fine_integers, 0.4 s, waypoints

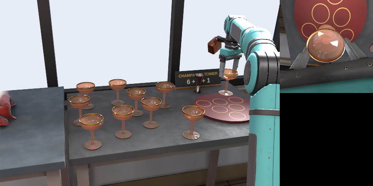R 647 -561 171, 0 1 -100, 0 100 1, 85. Camera -122 536 600, 74 -55 -39, -59 -80 1
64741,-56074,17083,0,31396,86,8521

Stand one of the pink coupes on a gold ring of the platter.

63604,-63665,16016,3,31414,31,8000
